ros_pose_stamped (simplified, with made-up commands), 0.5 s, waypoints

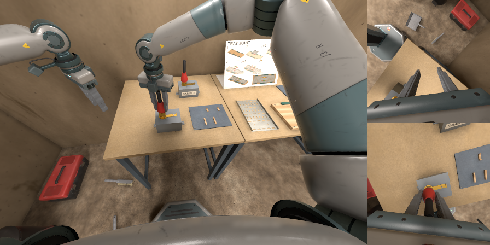R 570 62 133, 0 0 -100, -35 -94 0, 41. L 570 328 171, 0 0 -100, 63 77 0, 56. Camera 133 -5 544, 63 -6 -77, -9 -100 0
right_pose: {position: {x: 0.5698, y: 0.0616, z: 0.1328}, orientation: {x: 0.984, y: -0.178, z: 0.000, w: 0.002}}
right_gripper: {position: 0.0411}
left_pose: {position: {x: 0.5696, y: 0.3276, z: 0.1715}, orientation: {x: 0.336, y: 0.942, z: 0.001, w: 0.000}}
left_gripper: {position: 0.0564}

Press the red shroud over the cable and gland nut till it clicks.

right_pose: {position: {x: 0.5691, y: 0.0618, z: 0.1254}, orientation: {x: 0.984, y: -0.177, z: 0.000, w: 0.001}}
right_gripper: {position: 0.0311}
left_pose: {position: {x: 0.5694, y: 0.3277, z: 0.1715}, orientation: {x: 0.336, y: 0.942, z: 0.001, w: 0.000}}
